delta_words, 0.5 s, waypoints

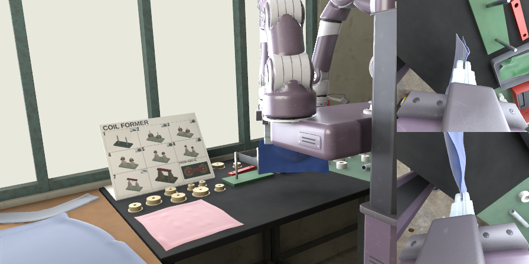R 409 278 1220, 0 100 -1, 15 1 99, 2. L 238 278 1250, -2 99 11, 14 -11 98, 2. Base. Camera 460, -1 18 98, 100 7 0

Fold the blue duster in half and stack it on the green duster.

R right 38 away 24 cw 17 close 2 L right 55 away 73 tipaway 4 cw 17 close 2 B500500500
